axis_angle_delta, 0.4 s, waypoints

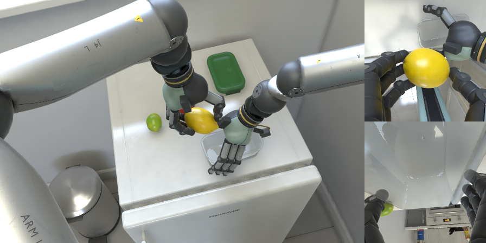R 549 38 897, 3 55 -83, -100 6 0, 114, tips 0 -67 145, 23 65 147, 0 65 147, -23 64 147. L 536 78 1070, -8 -17 -98, -13 -97 18, 61, tips 0 44 145, 23 -32 146, 0 -35 147, -23 -20 144. Camera 129 144 1673, 57 -4 -82, -21 -97 -10

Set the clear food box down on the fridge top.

right position: 0.0 -7.5 3.4; rotation: 0.00 0.00 1.00 2.8; gripper: 11.5; thumb: 0.0 0.0 0.0; index: 0.0 0.1 0.0; middle: 0.0 0.0 0.0; ring: 0.0 0.0 0.0
left position: 0.0 -0.1 0.0; gripper: 4.7; thumb: 0.0 -1.6 -0.1; index: 0.0 1.2 -0.2; middle: 0.0 1.3 -0.2; ring: 0.0 0.0 0.0
